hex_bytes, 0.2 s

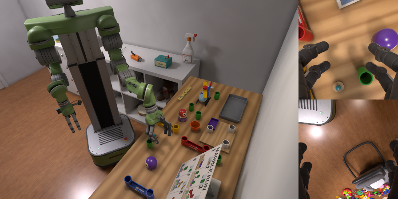R -533 793 776, 2 100 -1, 48 -1 -88, 126, tips 18 -74 147, 18 74 147, -18 74 147, -18 -74 147. L 3 746 591, 25 90 -36, -82 0 -57, 62, tips 18 39 146, 18 -39 146, -18 -39 146, -18 39 146. Base. Camera 858, -5 64 77, 100 8 0

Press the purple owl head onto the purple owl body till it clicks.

8008008008008008000008008008008008008008008008008008008008BAA058707BF82D88C81E800800800800800800800800800800800800800800800
